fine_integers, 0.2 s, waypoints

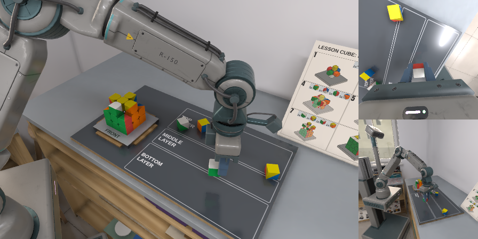R 577 -88 876, 2 0 -100, -51 -86 0, 29. Camera 325 -405 1351, 31 70 -65, 92 -40 1
57735,-8772,87638,-30287,8324,-265,2852

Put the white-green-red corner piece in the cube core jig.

54140,-3675,88994,-29864,9748,-177,0
